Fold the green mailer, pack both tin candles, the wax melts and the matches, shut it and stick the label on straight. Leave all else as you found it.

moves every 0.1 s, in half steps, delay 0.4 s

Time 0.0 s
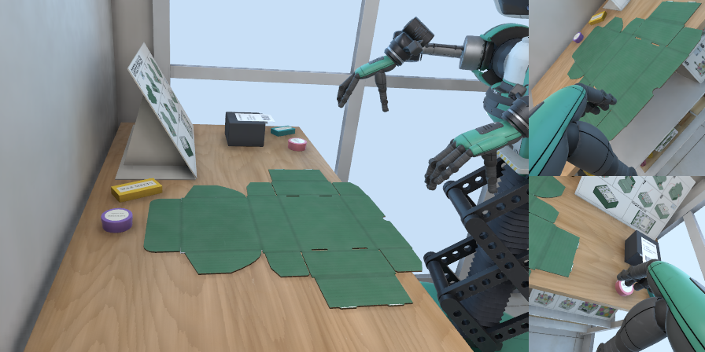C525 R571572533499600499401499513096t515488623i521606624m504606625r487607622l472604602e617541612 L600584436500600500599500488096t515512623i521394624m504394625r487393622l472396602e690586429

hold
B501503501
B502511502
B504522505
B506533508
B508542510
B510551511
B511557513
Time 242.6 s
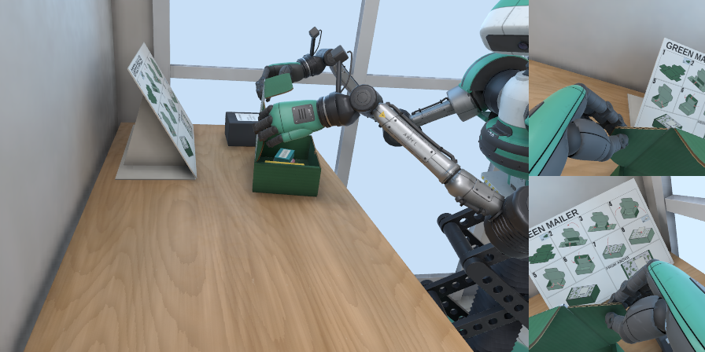C525 R504571547456554428414498551000t514538623i520550625m504555626r487560621l472549609e613600578 L505572466456554572586502551000t515459624i521446625m504442626r488443622l473447610e611583399

R519502472500522500500e502508490 L518500527502478500500
R517502471500522500500e499504485 L516500530502478500500i499512495r501500500
R514502468498524500500i498488496e496498493 L514500530502478499500
R511502470498524500500e492494492 L514500530502476499500
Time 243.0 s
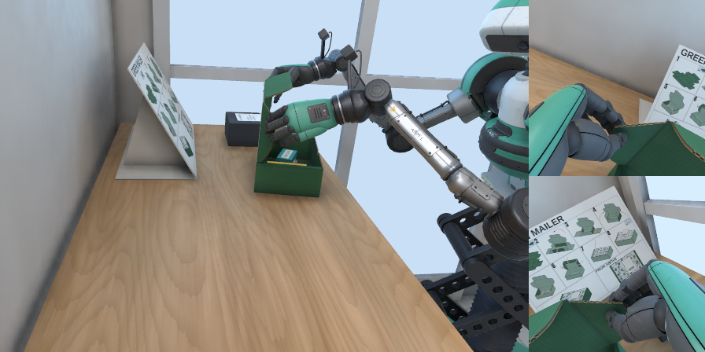C525 R508571546444553436424498565000t515540623i522552625m504554626r487559621l472549609e616604577 L509572468444554563576502565000t515457624i522444626m505442625r487445621l473447610e611584401

R509502469500522500500e490498473 L511500531500478500500i499511496m500501500r500499501
R507502469500522498500e490502457 L509500531500478500500
R504502464500522498500m500497499 L505500530500478500500
R502502466500522500500 L505500532500478500500
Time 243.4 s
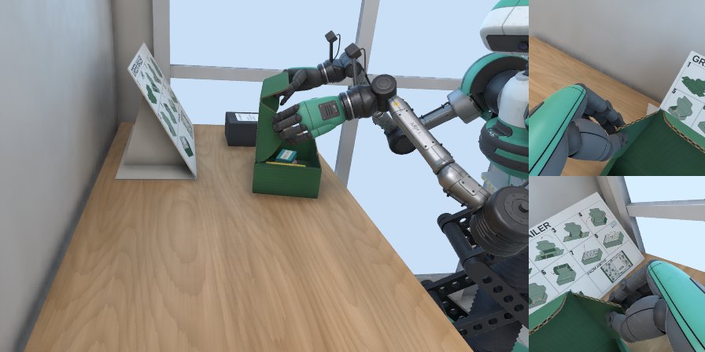C525 R512571541434553446436498576000t516539623i522552626m504553625r487558621l472549609e616605576 L512572472435553554564502576000t516457624i521443626m504444624r488446620l473447610e607586406

R499502467500520500500 L503500533500480500500
R506508475501516506500i498487495m500500499 L508506528501486504500t499485494r500501500
R516516483500506516500 L519514517502494517500
R527524490500498525500 L529522509500502527500
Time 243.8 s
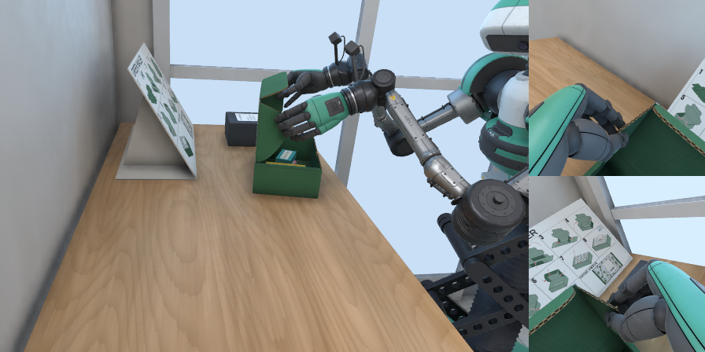C525 R513571537426552457449499586000t517538624i522553626m504551624r487558621l472549609e614605569 L514572476426553542551501586000t517457624i521442626m504445625r488445621l473447610e602587415

R530530495500496529500 L532526505499504531500
R528534494500496529500 L529528507501504531500t497486494i500514495r500501500e532524470
R524536495500498529500t499513495m500499500 L527532508501504529500e529522472
R522540495501498529500 L525532508500504529500e528522478
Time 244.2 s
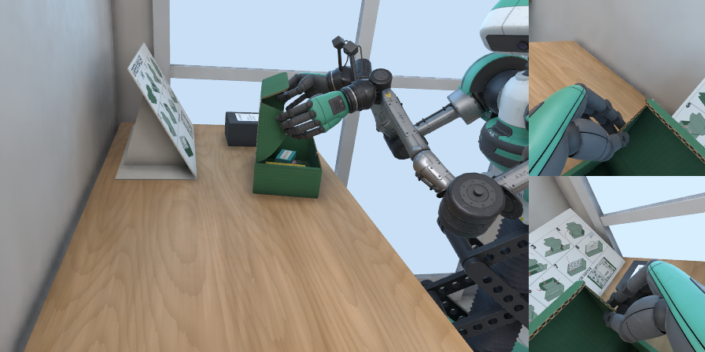C525 R515571534419548467460496592000t517538624i521554627m504551624r487558621l472549609e615606565 L515572480419548533539503592000t517457624i521441626m504443625r488446621l473447610e600589421

R520542494501498529500 L523534507499502531500e529524482
R518544494500496529500 L521536509499502531500e528522486
R515546495500496529500t497513495 L519538508499504531500e525520487
R515548499501496529500 L516538504499506531500e524518485
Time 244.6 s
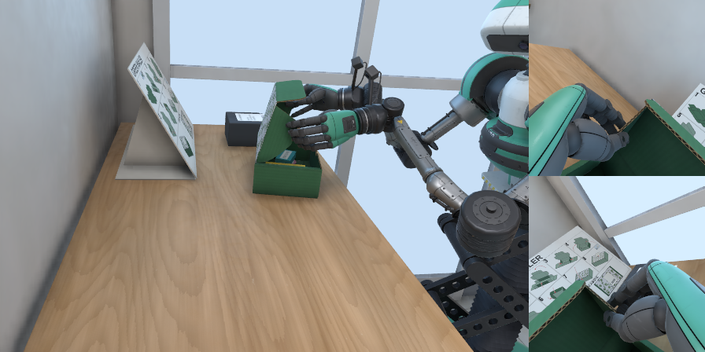C525 R521575534411529466462488592000t518539624i521554627m504551624r487558621l472549609e626615571 L521576479411530533538512592000t517457624i521441626m504444625r488447621l473447610e606594415

R511548505505494530500i499485494m500500501 L515538499497508530500e525512481
R507542504505492522500 L510532500495510523500
R502528500504492511500 L504516501495508513500
hold
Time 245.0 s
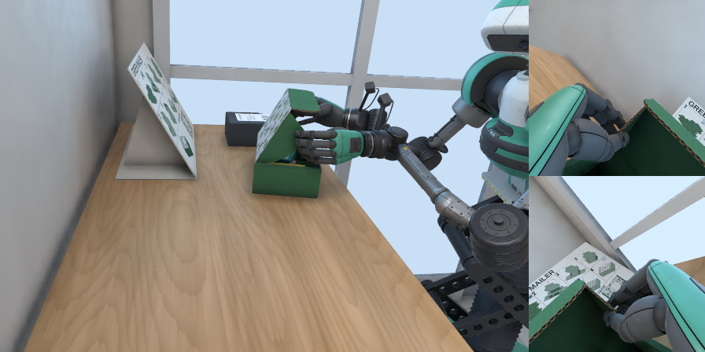C525 R525581533406509466465480591000t518539624i521555627m504551624r487558621l472549609e637621575 L526582480406510533534520592000t517458624i522441626m504444625r488447621l473447610e611599412

Rt496512495m500499499 L499500506
hold
L499500504t499493498i499507498m500501500
L498500501t500499500i500501500m500501500
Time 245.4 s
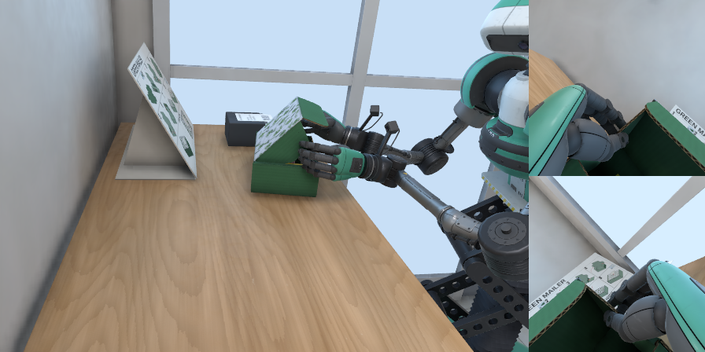C525 R528586534407495463466472590000t517539624i521555627m504552625r487558621l472549609e643622579 L528588479407496537534527590000t516458624i522441626m504444625r488447621l473447610e615600409

L499500498t500501500i500499500m500499500r500499500l500499500
L499500496t500501500i500498500m500498500r500498500l500498500
R497508497 L504504493t500501499i500498500m500497500r500497500l500497500
L513510489t500502500i500498500m500496500r500496500l500496500
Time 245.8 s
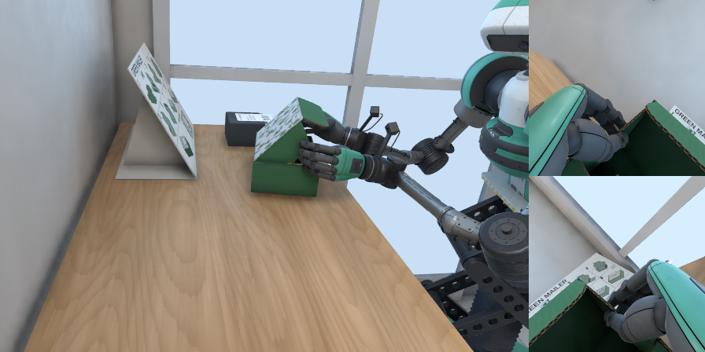C525 R528586534407494463466472590000t517539623i521555627m504552625r487558621l472549609e643622579 L528588479407495537534528590000t516458624i522441626m504444625r488447621l474447610e615600409

L523516479t500510500i500493499m500492500r500491500l500490500
L530518460t500516500i500489499m500487500r500489500l498484500
Rt496513495i499484493 L530512441t499522499i500485499m500484500r500486500l498481500
L531498429497498497500t499520500i500484500m500483500r500484501l499482500e539462437
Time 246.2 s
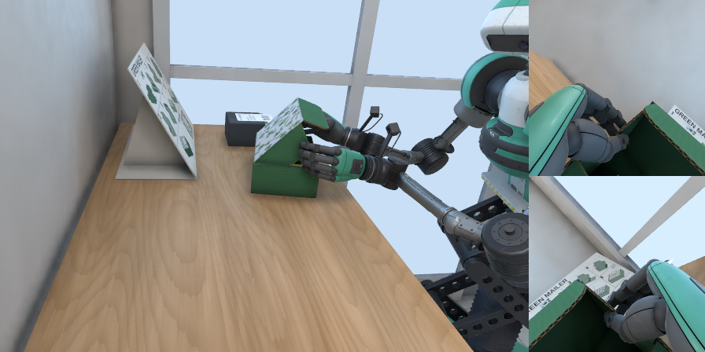C525 R528586534408494462465472590000t517538624i521554627m504552625r487558621l472549609e643622579 L529588478407496538535528589004t516460625i521439626m504443625r488446621l474446610e616600407

L528480443491498496500i500491500m500489500l500487499e532454442
L526464475481500492500t500506500m500495500r499490500e515458460
L522454509472504487500
L518452529467506482500
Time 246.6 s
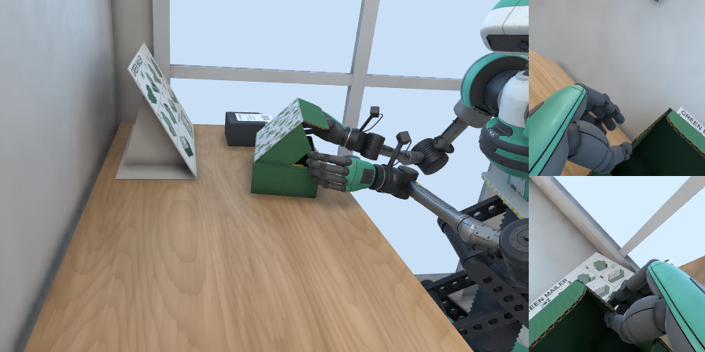C525 R528586534408494462465472589000t516538624i521554626m504552625r487558621l472549609e643622579 L534591471408496538535528589031t516475624i522428625m504429625r488433621l472429610e622598400

L514450538467508482500
Rm500500501 L509454539467510482500
L506456538467512484500
L504460538467514482500
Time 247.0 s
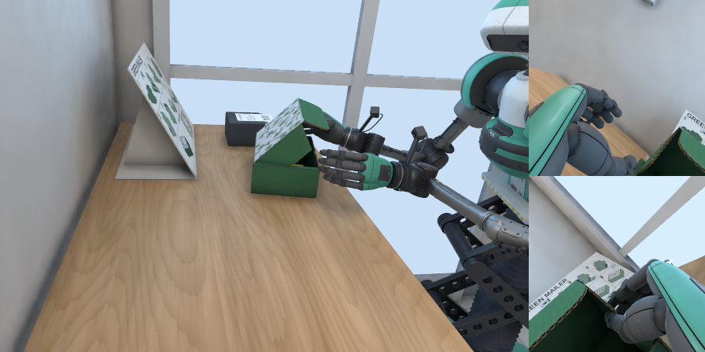C525 R528586534408494462465472589000t516538624i520554626m504552625r487558621l472549609e643623579 L540585464408506538538536585054t515488624i522419625m504419625r487419622l472416609e626590391

Rt496512496 L502464537469514483500
L497466538469516483500
L493468537470516481500e466470513
L492470535470516481500e466468515
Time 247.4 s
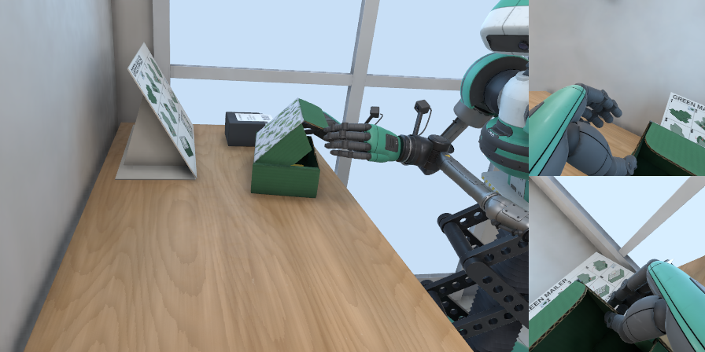C525 R528586534408494462465472590000t516538624i520554626m504552625r487558621l472549609e643623579 L542577471411524540546548575054t515488624i522419625m504419625r487418621l472416609e622586392

L492474535472516481500e465470517
L490478535472516481500
L488480534472516479500
L486482534472518479500
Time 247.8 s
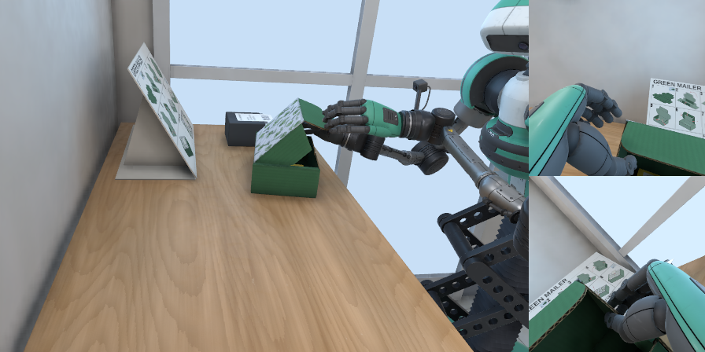C525 R528586534408494462465472590000t515538624i520554626m504552626r487558621l472549609e643623579 L543570480421546541562556555054t515488624i522419625m504419625r487418621l472416609e616581394

L484484533472518479500
L482486533472516479500
L482488533472516479500
L481492530472516477500
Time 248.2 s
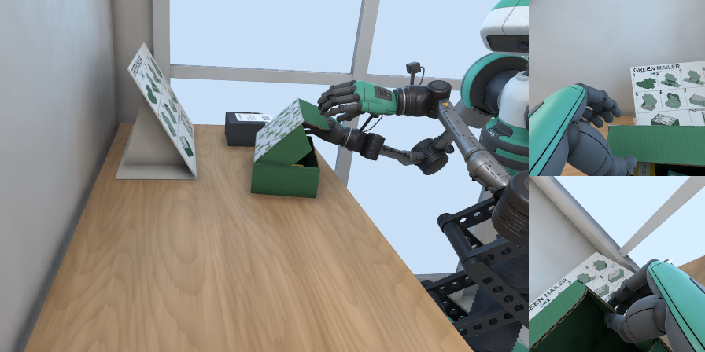C525 R528586534408495462465472590000t515538624i520554626m504552626r487558621l472549609e643623579 L541566487433564538575556537054t515488624i522419625m504419625r487418621l472416609e609575398

L479494530472516477500
L477496530472516477500
L476498531472514477500
L475500529472514477500
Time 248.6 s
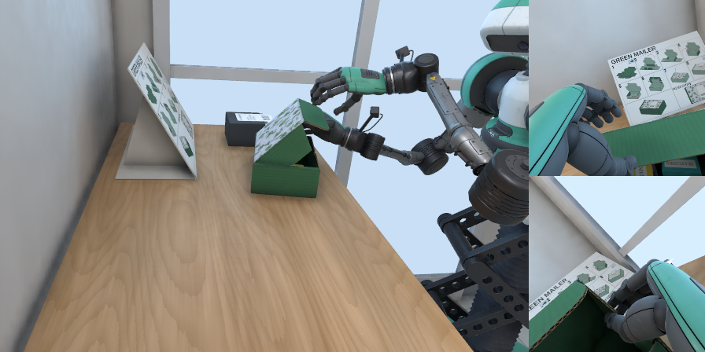C525 R528586534408495462465472590000t515538624i520554626m504552626r487558621l472549609e643623579 L538564494449580530586549517054t515488624i522419625m504419625r487418621l472416609e601570405

L475502529472514477500e476462552
L475502529474514478500
L480502524479512483500
L489502512490506491500
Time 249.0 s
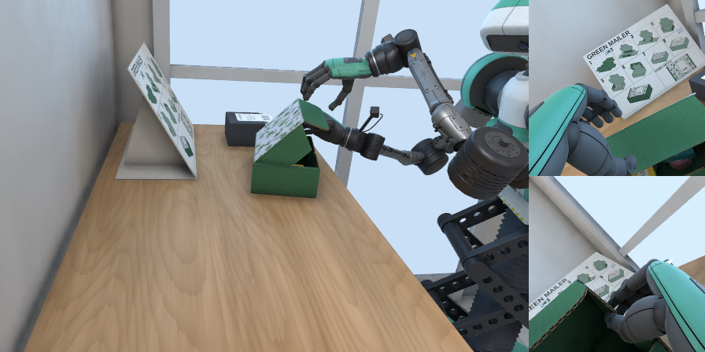C525 R528586534408495462465472590000t515538624i520554626m504552626r487558621l472549609e643623579 L535563499466592518594535499054t515488624i522419625m504419625r487418621l472416609e595563415

hold
Rt496513495i499483493m501499499
Ri499484494
hold
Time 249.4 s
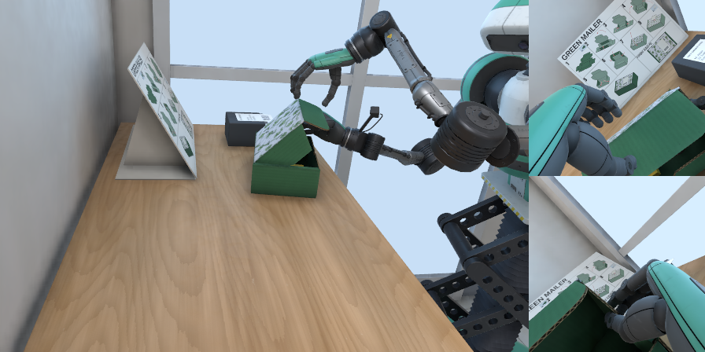C525 R528586534408495462465472590000t515538624i520554626m504552626r487558621l472549609e643622579 L530564505482598504597519485054t515488624i522419625m504419625r487418621l472416609e590556426

L498504500t500496500i499503500m500503500r500503500l500504500
L499528498501498504500t500491500i499508500m500508500r500508500l500510500
L497552495502496509500t500487500i500512500m500512500r500512500l500514500
L493554496501498504500t500489500i500512500m500512500r500512500l500513500
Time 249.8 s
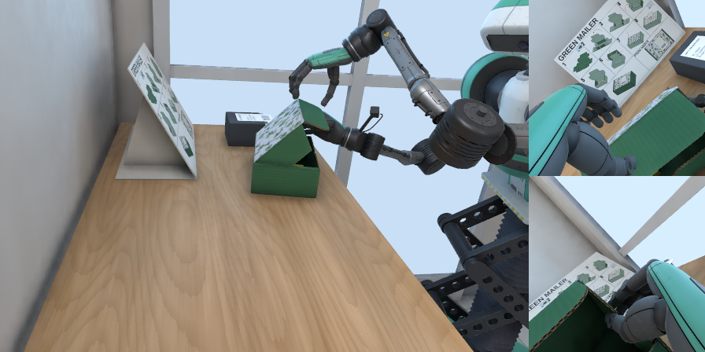C525 R528586534408495462465472589000t515538624i519554626m504552625r487558621l472549609e643622579 L530564505483598503597517484054t515488624i522419625m504419625r487418621l472416609e590556427

Rm499500500 L490536498500500498500t500490500i500512500m500512500r500512500l500513500
L488526499497500493500t500490500i500499500m500512500r500511500l500505500
Rt499513496m500497498 L488526499497500493500t500490500m500498500r500505500l500505500
L491526496500500502500t500495498i500505499m500501499r500502500l500501500
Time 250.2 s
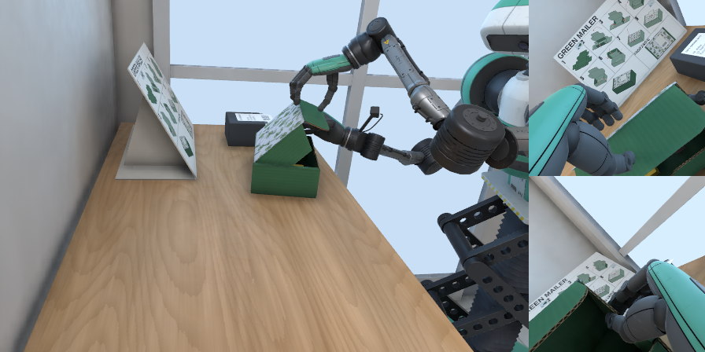C525 R528586534408494462465472589000t514538624i519554626m505552625r487558621l472549609e643622579 L530567504481598503597519485043t515482624i521424625m504424625r487423621l472423609e591559425

L494524492503500515500
Rt501515495 L494518490506500528500i500507499r501501500
L496518493506500534500t500497499i500504499e516522465
L497518495505500530500
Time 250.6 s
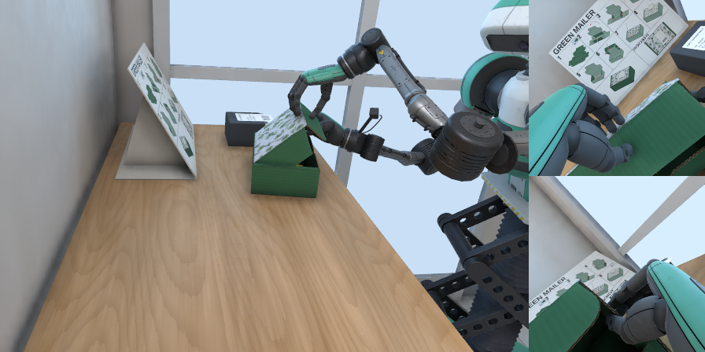C525 R528588534407495462465472589001t512536624i519553626m504552625r487558621l472549609e643623579 L528573504481598503597520486024t515473625i521432626m504435626r487438622l472436609e591561425

L497516497502498525500
L497516497503498521500
L495514497503500521500
L493514496504500528500t499499500r500501500
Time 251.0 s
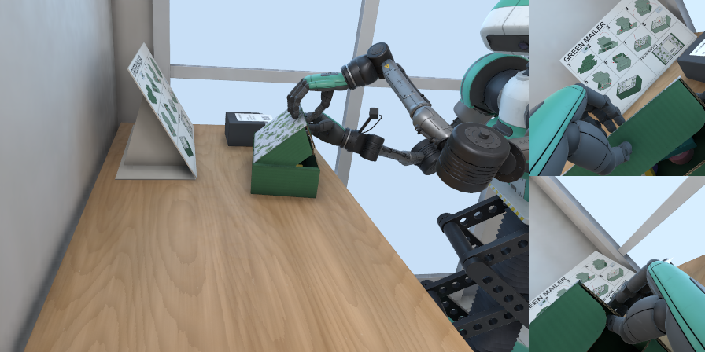C525 R527587534407495462465472589000t513536624i519552626m504550624r487558621l472549609e643622579 L526575503465593506592536486021t516471623i521434625m504435625r488439622l472437609e593565420

L493514496504498534500
Rt502515495m499500500 L493514496506498534500
L494512499506500528500r500502499
L494508499502500517500
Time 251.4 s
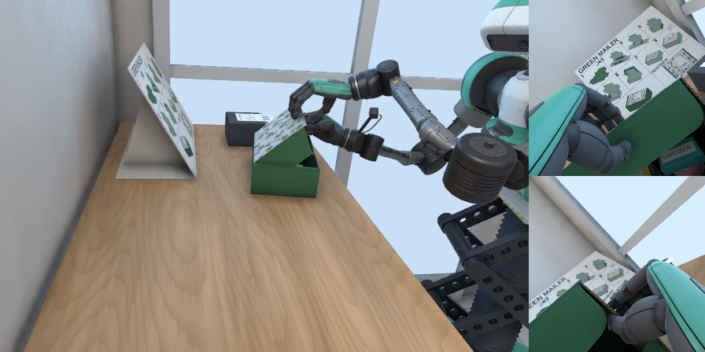C525 R527587534407495462465472589000t513536624i519552626m504550624r487558621l472549609e643622579 L526576503451587508586550487020t516470623i521434625m504435625r488439622l472437609e595568416

hold
hold
Lr500501500
Rt501511496i500489495m501499499
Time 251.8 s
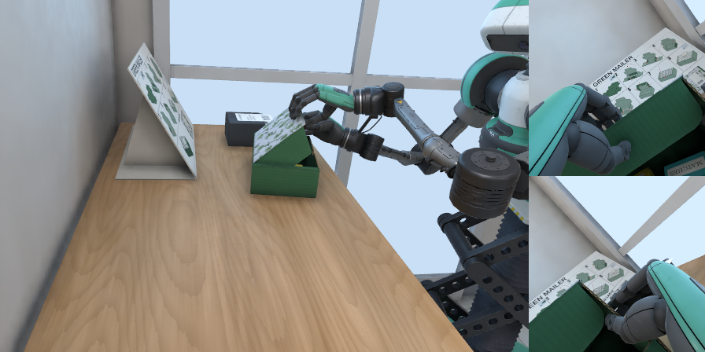C525 R527587534407495462465472589000t513536624i519552626m504550624r487558621l472549609e643622579 L525577503433574510573568489019t516470623i521435625m504435625r488439622l472437609e597574414

R501500502t500504499i500496499m500499500
R501500506t500499500i500501500m500501500r500501500 Lr500502499
R502502509t500499500i500501500m499502500r500502500l500502500
R504504511t500499500i500505501m500503500r500503500l500503500
R512510511t500500499i500504500m500503500r500503500l500504500
R521516517t500497499i500510500m500508500r500506500l499506500 L497506497e501496496
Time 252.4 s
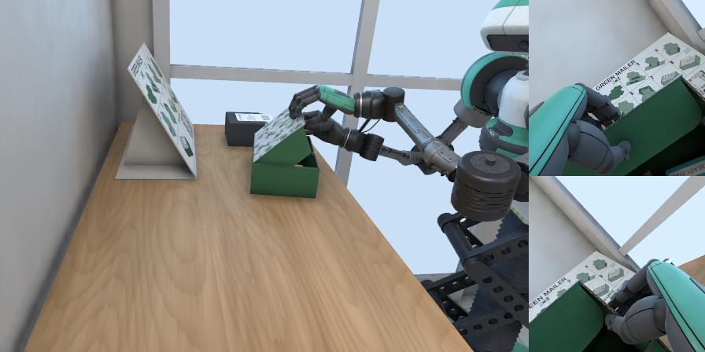C525 R527587534408495462465472589001t513536624i519553626m504550624r487558621l472549609e643622579 L524577503430570510569571489019t515470623i521435625m504436625r488439622l472437609e598574414

R529520533t500492499i501516499m500512501r500510501l500516500 L505514497501500504500e504504493
R533520553t500492499i501514499m500513502r500510501l500514500 L513524497502498511500e508514492
R536510576i502509499r500505501e549486565 L517532498502498517500t499498500i500504499m500502499l500501500
R532498585t501500500i501503500r500499500l501506500e547476571 L515528499503498521500t499497499i500505499r500502499
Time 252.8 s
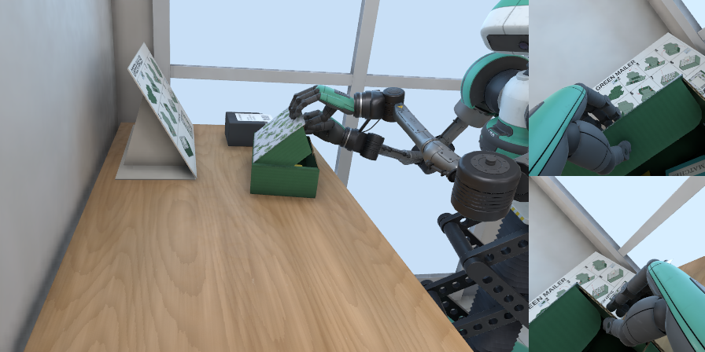C525 R528587535408495462465472589008t514530625i519553626m503553624r487561621l472552609e644622580 L524577503430570511569571489019t516470623i521435625m504436625r488439621l472437609e598574414

R519496560t501504500m501502500e530482548 L513530499505500522500t499495499
R507498524t501505500e512492517 L511530498505500524500m500502500
Re500498500 L511530496505500524500t500494499
L509530496505498524500t500493499i499505499m500503500l500501500
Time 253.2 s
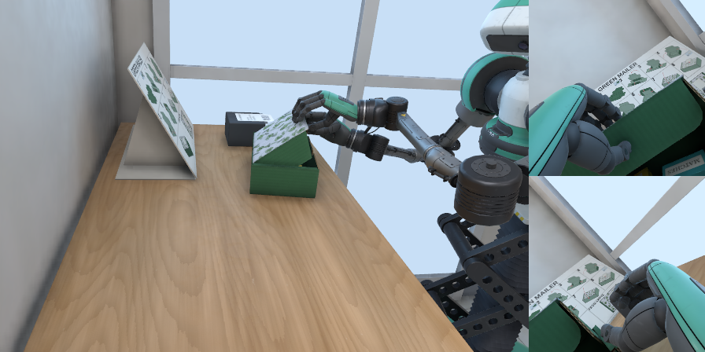C525 R535590545408495462465472589031t514521624i520567625m503566625r487571622l472567609e653621589 L527580503425565511564576490020t516470623i521434625m504435625r488438621l472437609e599576412

L507530497505498524500t500492499i499506499m500503499
L508528500503500521500t500491498i499507499m500504499
L504520499501500515500t501489497i500508498m500505498r500504499l500502500
Lt501488497i500509498m500506498
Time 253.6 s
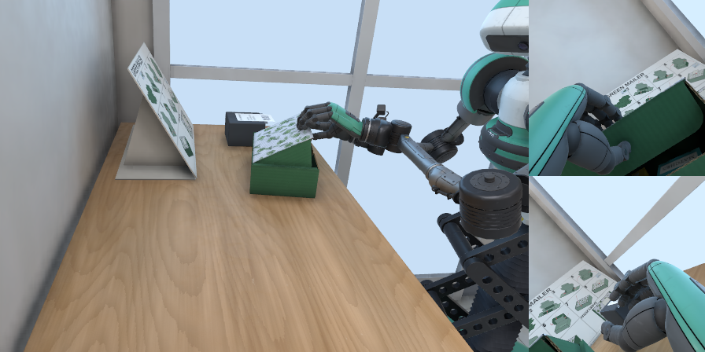C525 R537590553408495462464472589028t515525624i521568625m504568625r487569622l473570609e657619596 L529585503417554513553584492019t515470623i521435625m504436625r487438621l472438609e601582411

Lt502486496l500502500
Lt502485496i499509498r501504499
Lt502485495i499510497m501506498
Lt502484495i499511497m501507498r501504499l500502500
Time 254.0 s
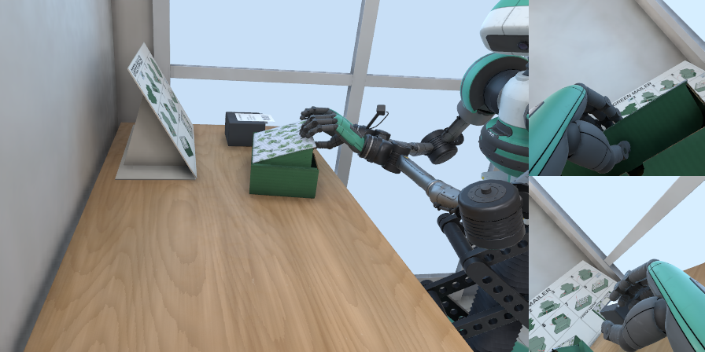C525 R537590553408496462464472589027t515526624i521568625m504568625r487569622l473570609e657619595 L531590503409539514539592494017t514469624i521436626m504437625r487438621l472439609e603587412

Lt502484495r500504498
R500502500 Lt502484495i500512497m500507498r500504498
Li500512496l500502500
Lt501484495m500507498
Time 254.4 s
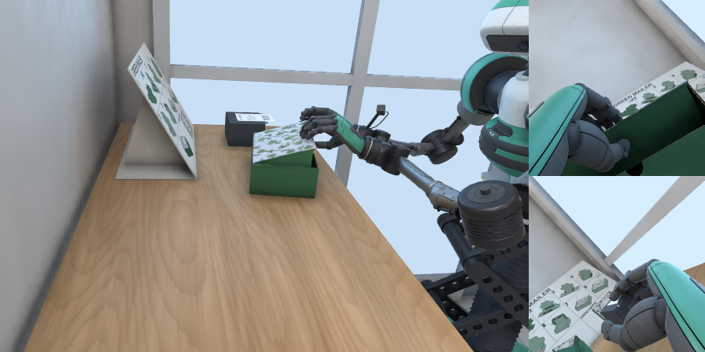C525 R537590553408495462464472589027t515526624i521568625m504568625r487569622l473570609e657619595 L531590503409539514538592494013t515467623i521438626m504438625r488439621l472441609e603587412

Lt501485495l500502500
Lt501487496i499510497r500501500
Lt501489496i499508497m500505498
Lt501491497i499507498m500504498
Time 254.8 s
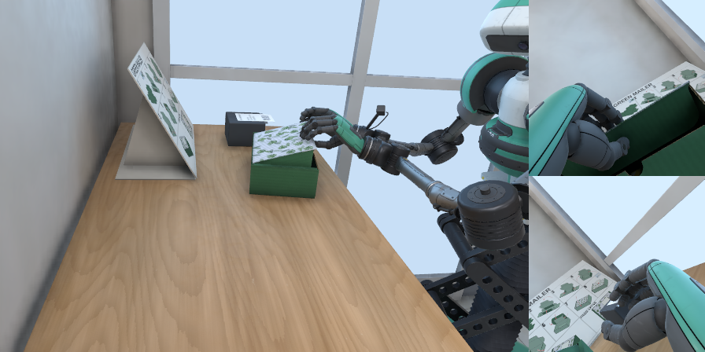C525 R537590553408496462464472589027t515526624i521568625m504568625r487569622l473570609e657619595 L531590503409539514538592494009t515464623i521440625m504440625r488441620l472443609e603587412

L499500498500498492500t500496499i500503499m500502499
L495498495498496481500t500499500i501500500m501500500r500500499
L496496493498496475500t500501500i500499500m500499500r500499500l500499500
L499498496497498477500i500499500m500499500r500498500l500497500e493480494
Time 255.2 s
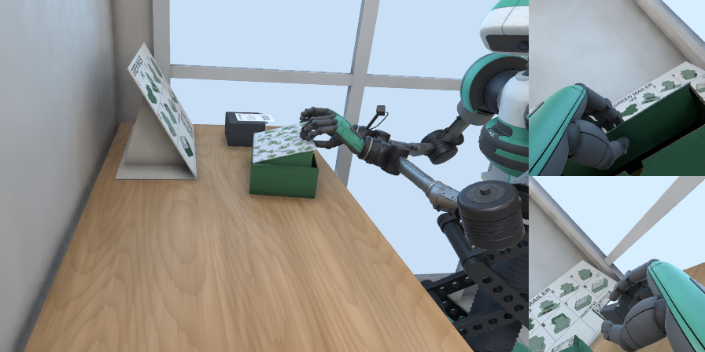C525 R537590553408496462464472589027t515526624i521568625m504568625r487569622l473570609e657619595 L531590503409539514538592494007t515464623i521441625m504442625r488442620l472444609e603587412

L503500497496500474500t500500499i500499499m500499499r500498500l500497500
L507500497495500468500t500500499i500498499m500498499r500497500l500496500
L509496498494500462500t499507499i500492499m500492499r500494500l499489500
L508494500495500460500t498515500i499486499m500489499r500486501l500485501
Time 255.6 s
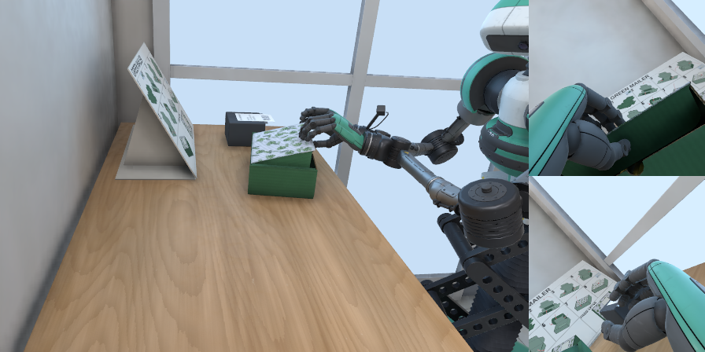C525 R537590553408495462464472589027t515526624i521568625m504568625r487569622l473570609e657619595 L530590502412546512546589494012t515467624i522440626m505440625r488441620l472444609e603586412

L508492500494502462500t498522500i499480499m500482499r500482501l500480500
L506494499494502462500t499525499i499483500m500482500r500480501l500482500e486470507
L506494499493500461500t500512500i500491501m500488501r500487500l501488500
L506494499493500459500t500502500
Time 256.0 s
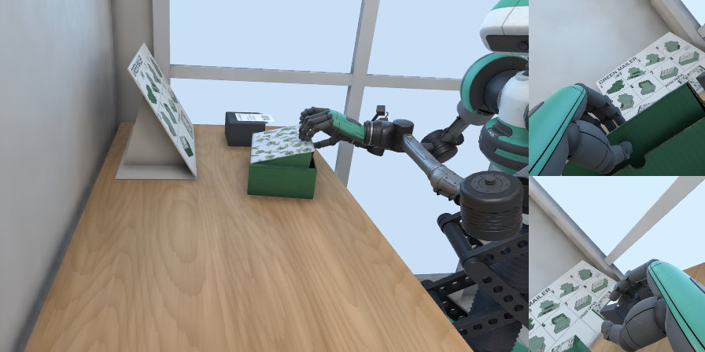C525 R537590553408496462464472589027t515526624i521568625m504568625r487569622l473570609e657619595 L532590502426566510566575492023t516471624i522433625m504434625r488436620l472438609e601582411

L506496501494500462500m500500501l501497500
L506498501496500464500i500501500m500501500l500497499
L506504499496500466500
L508506500495502468500t501499500
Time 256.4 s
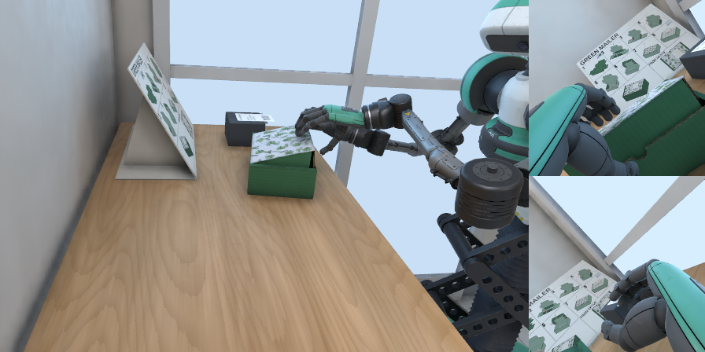C525 R537590553408496462464472589027t515526624i521568625m504568625r487569622l473570609e657619595 L534590501443582508581557489065t515495624i521414625m504415625r488416622l472417610e599576412

L508510500496500472500l499496499
L506512499497500477500e493490511
L506516499496500481500m500503499l499497499
L504518499498500483500m500504499l499500500
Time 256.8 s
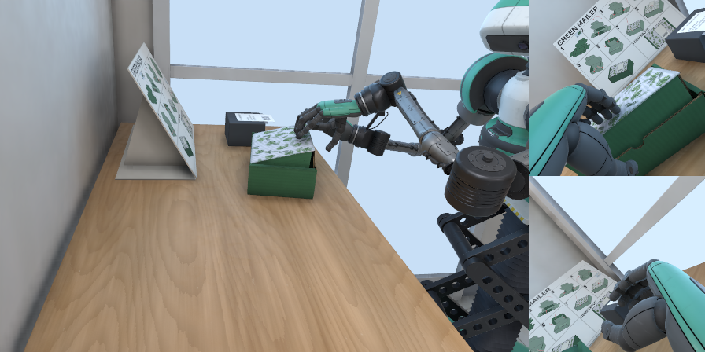C525 R537590553408496462464472589027t515526624i521568625m504568625r487569622l473570609e657619595 L536590501469595504594531488066t514493624i521412626m504412626r487413621l473413610e596573416

L504522499499500487500l500501500
L502522499m500504500
L502520500
R500498500 L502516500
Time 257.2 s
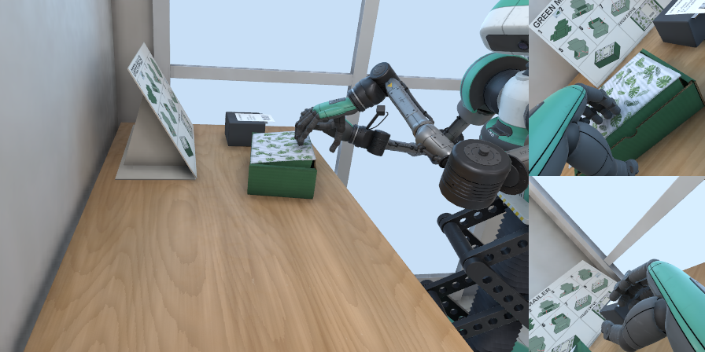C525 R537590553408496462465472589027t515526624i521568625m504568625r487569622l473570609e657619595 L538592501486599502598514487066t515493624i521413626m504411625r487413621l472410609e594571419

L502510500
Lm499502501
L500494500
L500474500m500502501
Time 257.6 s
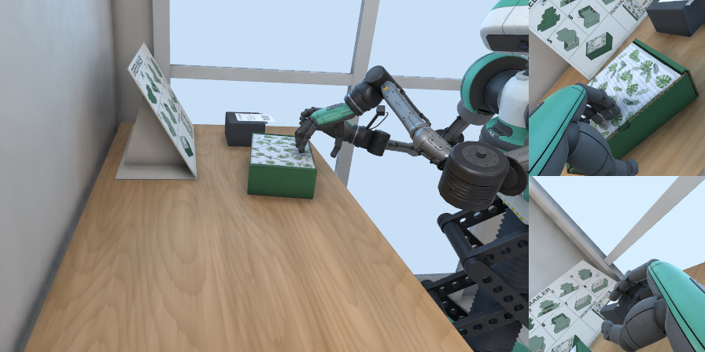C525 R537590553408496462464472589027t515526624i521568625m504568625r487569622l473570609e657619595 L539596501491600501599509487064t515493624i521413626m504414625r487413621l472411609e594573419

L498442500
L500414500m501498500
L502426500m500498500
L502462500
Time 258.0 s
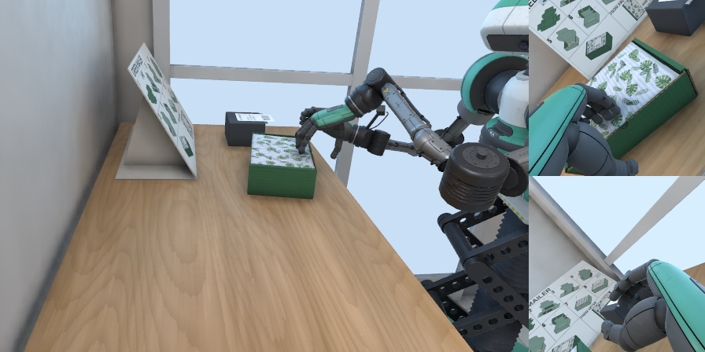C525 R537590553408496462464472589027t515526624i521568625m504568625r487569622l473570609e657619595 L539597501491600501599509487064t515493624i521413626m504414625r487413621l472411609e595573419

hold
hold
hold
R501498502
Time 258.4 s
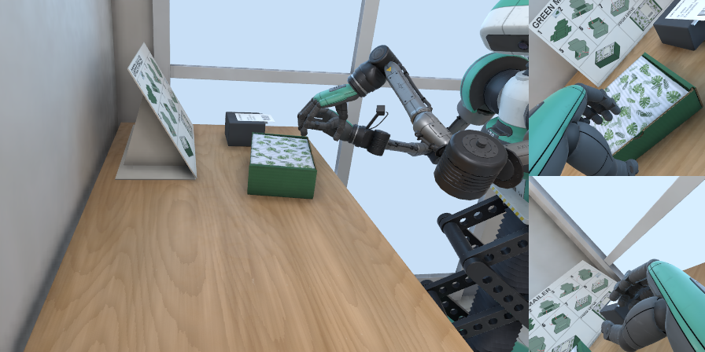C525 R537590553408495462465472589027t515526624i521568625m504568625r487569622l473570609e657619595 L539583501491600502599509487064t515493624i521413626m504414626r487413621l472411609e593568421

R503500505 B500502500
R502500509 B501505500
R503500513 B501507500
R505498515 L499500496 B502509500
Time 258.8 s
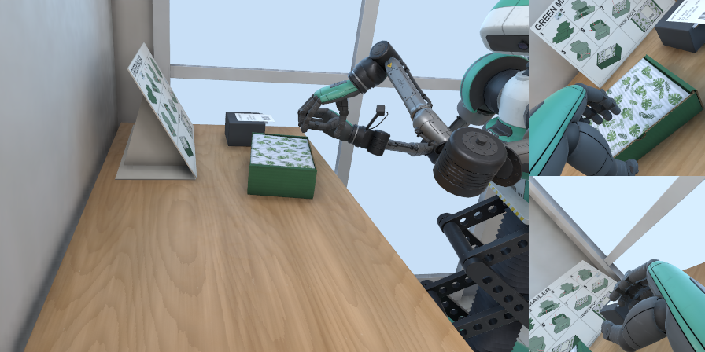C525 R537590553408496462464472589027t515526624i521568625m504568625r487569622l473570609e657619595 L539582501492600502599509487064t515493624i521413626m504414626r487413621l472411609e592567421

R506500520 Le499492498 B502511500
R506500526500502500500 B502513500
R506500528 B502514500
R508496528 L500498500500500500500 B503515500
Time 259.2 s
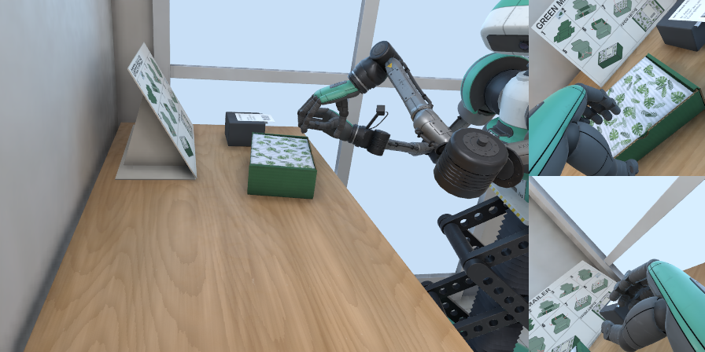C525 R537590553408496462464472589027t515526624i521568625m504568625r487569622l473570609e657618595 L538583499492600502599509487064t515493624i521413626m504414626r487413621l472411609e592567420

R509498531e517482524 B503516500
R509502531 L500500500 B503517500
R509500533 B503517500
R509500531 B503516500
